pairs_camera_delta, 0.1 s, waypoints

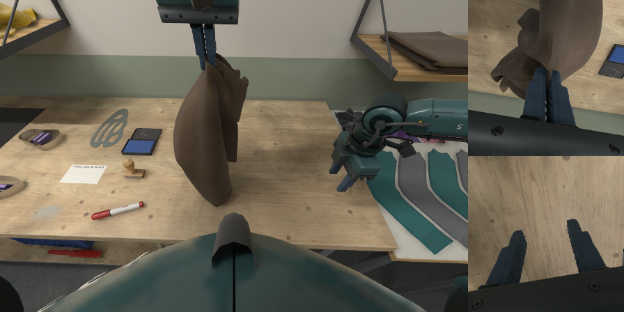R 277 61 507, 1 66 75, 2 75 -66, 46. L -48 -174 351, 0 50 86, -100 -5 3, 4. Base. Head 0 49. Camera 1183, 0 -66 -75

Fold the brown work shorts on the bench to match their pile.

R: position x=+1 y=+1 z=+1 | L: position x=+8 y=-7 z=-15 rotation rx=+2.4 ry=+1.0 rz=+0.7 grip=-4 | base forward=+0 left=+0 turn_left=+0.0 | head pan=+0.1 tilt=+0.0
